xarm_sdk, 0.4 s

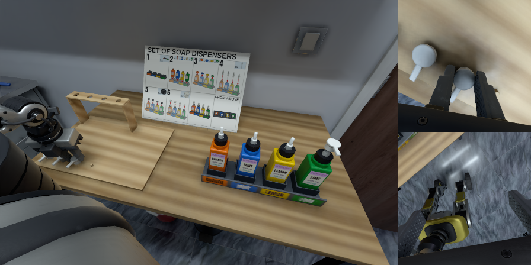R 310 -211 445, 0 0 -100, 0 -100 0, 110. L 154 593 36, 12 12 -99, 66 -75 -1, 26. Base. Head 37 42. Camera 107 50 475, 59 45 -67, 60 -80 0
right.set_servo_cartesian([309.8, -211.0, 444.5, 180.0, 0.0, 0.0])
right.set_gripper_position(850)
left.set_servo_cartesian([154.0, 593.5, 36.2, -179.6, -9.7, 41.3])
left.set_gripper_position(203)
base.move(0.0, 0.0, 0.0)
head.move(37.0, 42.1)

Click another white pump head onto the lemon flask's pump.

right.set_servo_cartesian([309.7, -211.2, 444.4, 180.0, 0.0, 0.0])
left.set_servo_cartesian([171.7, 564.0, 79.1, -179.7, -9.9, 41.4])
left.set_gripper_position(118)
base.move(-0.2, 0.0, 0.0)
head.move(36.8, 42.0)
